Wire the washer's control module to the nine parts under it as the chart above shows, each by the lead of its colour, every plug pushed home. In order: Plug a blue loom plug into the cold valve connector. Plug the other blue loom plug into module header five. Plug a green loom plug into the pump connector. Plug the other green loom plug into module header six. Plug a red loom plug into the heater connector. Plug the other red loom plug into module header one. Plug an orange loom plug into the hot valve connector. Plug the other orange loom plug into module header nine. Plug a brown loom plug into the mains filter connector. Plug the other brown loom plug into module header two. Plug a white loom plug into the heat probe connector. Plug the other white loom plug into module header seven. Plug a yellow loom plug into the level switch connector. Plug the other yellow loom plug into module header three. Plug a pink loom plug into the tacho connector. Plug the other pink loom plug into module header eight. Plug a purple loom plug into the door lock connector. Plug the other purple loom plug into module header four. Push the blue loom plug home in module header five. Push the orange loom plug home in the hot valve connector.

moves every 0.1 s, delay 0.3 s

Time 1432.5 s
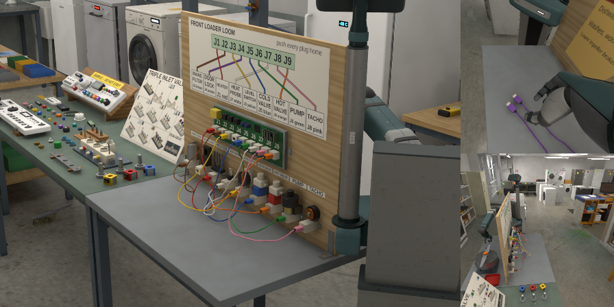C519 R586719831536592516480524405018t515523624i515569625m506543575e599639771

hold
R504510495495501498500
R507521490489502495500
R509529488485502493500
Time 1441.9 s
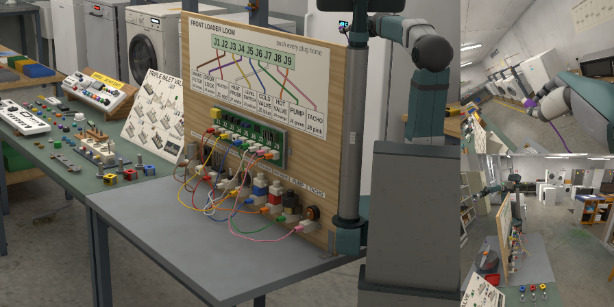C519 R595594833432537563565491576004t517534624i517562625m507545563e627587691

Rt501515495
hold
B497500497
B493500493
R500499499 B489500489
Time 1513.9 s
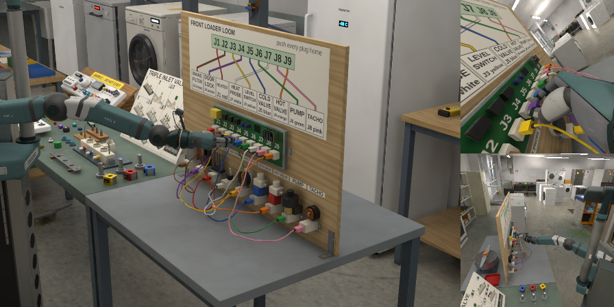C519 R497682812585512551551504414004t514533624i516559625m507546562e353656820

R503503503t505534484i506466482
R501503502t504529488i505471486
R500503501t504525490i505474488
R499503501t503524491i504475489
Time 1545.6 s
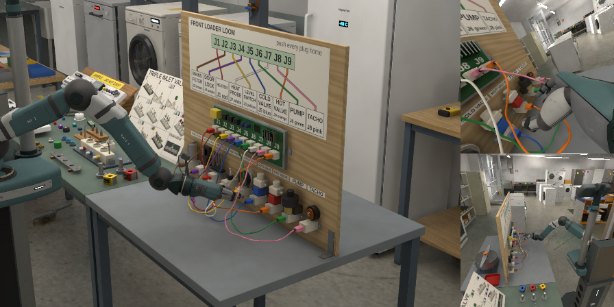C519 R499712765578534553556500417037t515511624i515582626m507543574e383630764

R462479481501504499500
R462478481502504498500
R463478481502505498500
R469481484502504499500
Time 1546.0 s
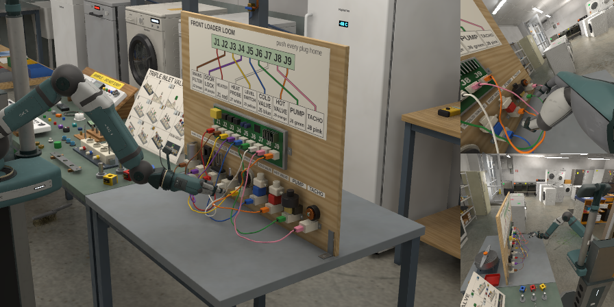C519 R484704758580533549552500415037t515511624i515582626m507543574e375618762

R475484487501503499500
R485491493500502499500
R495497497
hold
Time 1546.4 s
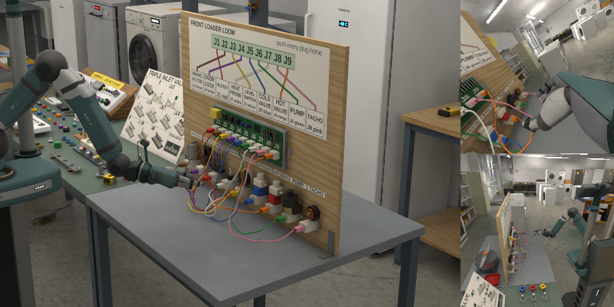C519 R470696750584531545547501412037t515511624i515582626m507543574e364607760

hold
hold
hold
hold
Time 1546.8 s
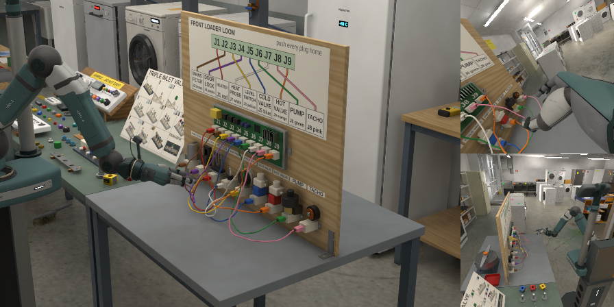C519 R465692748585530543545501411037t515511624i515582626m507543574e361605760

hold
hold
hold
hold
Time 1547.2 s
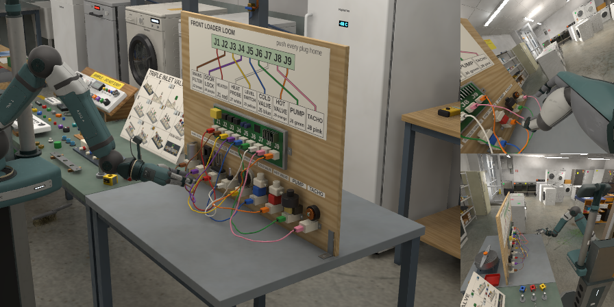C519 R465692748585530543545501411037t515511624i515582626m507543574e361605760

hold
hold
hold
hold
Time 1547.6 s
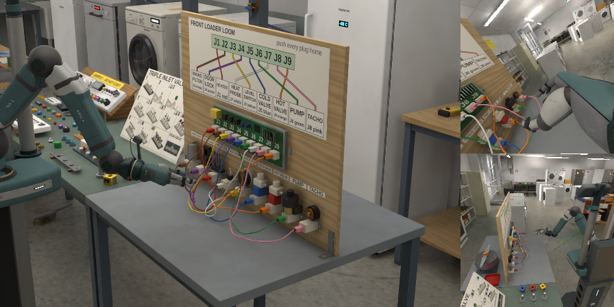C519 R465692748585530543545501411037t515511624i515582626m507543574e361605760

hold
hold
hold
hold
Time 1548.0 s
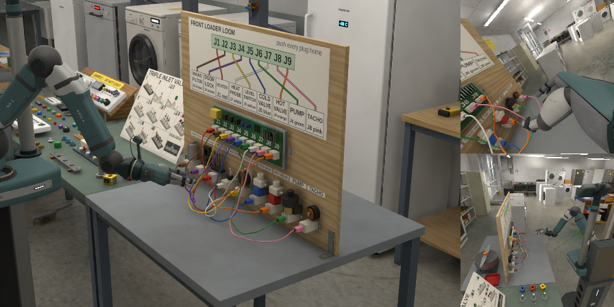C519 R465692748585530543545501411037t515511624i515582626m507543574e361605760

hold
hold
hold
hold
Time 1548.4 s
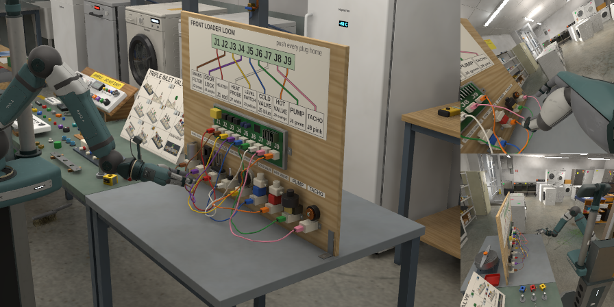C519 R465692748585530543545501411037t515511624i515582626m507543574e361605760

done
